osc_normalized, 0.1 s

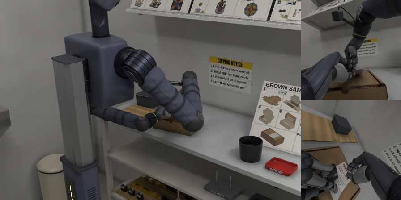R 511 -2 101, 3 1 -100, 58 81 3, 4, tips 15 37 124, 21 56 125, 4 57 125, -13 57 122, -28 59 110. L 444 -25 97, 86 -21 -47, -51 -44 -74, 0, tips 15 -41 124, 24 -51 126, 7 -55 123, -10 -43 56, -22 -42 51. Base. Camera -806 -1396 878, 58 73 -36, 77 -63 -4

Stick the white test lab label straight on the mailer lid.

[0.000, 0.000, 0.000, 0.000, 0.000, 0.000, 0.92, 0.000, 0.000, 0.000, 0.000, 0.000, 0.000, 0.000, 0.000, 0.000, 0.000, 0.000, 0.000, 0.000, 0.000, 0.000, 0.000, 0.000, 0.000, 0.006, -0.003, -0.014, 1.00, 0.000, 0.000, 0.000, 0.000, 0.000, 0.000, 0.000, 0.000, 0.000, 0.000, 0.000, 0.000, 0.000, 0.000, 0.000, 0.000, 0.000, 0.000]
